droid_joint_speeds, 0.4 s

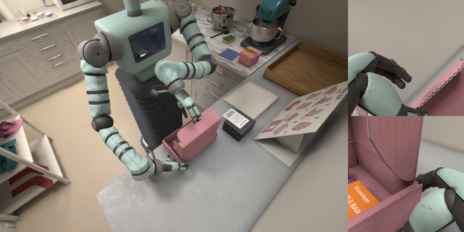R joints 21 29 -10 72 106 -78 5, 474 -197 940, -28 63 -73, 90 44 3, 81, tips 13 -11 103, 18 89 104, 3 89 105. L joints 61 2 -52 100 46 -132 114, 456 -103 1170, 35 -1 -94, -94 3 -35, 44, tips 13 -11 105, 18 -68 105, 3 -68 105. Torso joints 402. Base. Camera 721 -366 1676, -50 35 -79, 65 76 -7

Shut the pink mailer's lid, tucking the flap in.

[0.00, 0.00, 0.00, 0.00, 0.00, 0.00, 0.00, 0.00, 0.000, 0.000, 0.000, 0.000, 0.000, 0.000, 0.000, 0.000, 0.000, 0.29, -0.03, 0.27, -0.53, 0.73, 0.04, -0.10, 0.46, 0.000, 0.000, 0.000, 0.000, 0.000, 0.000, 0.000, 0.000, 0.000, -0.001, 0.000, 0.000, 0.000]
